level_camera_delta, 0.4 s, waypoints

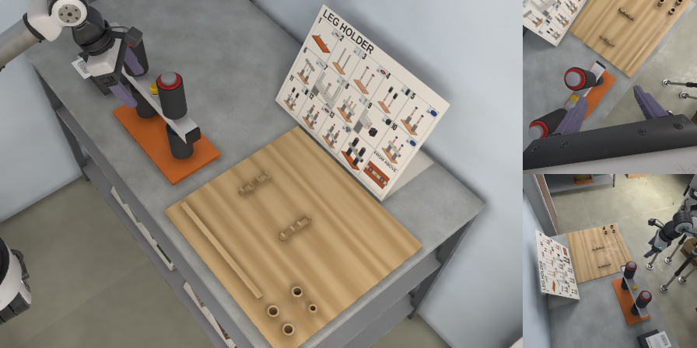R -262 900 818, 34 94 -1, -4 1 -100, 80. Camera 2039, 0 83 55, 100 0 0

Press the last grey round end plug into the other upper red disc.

R492496489499500500500
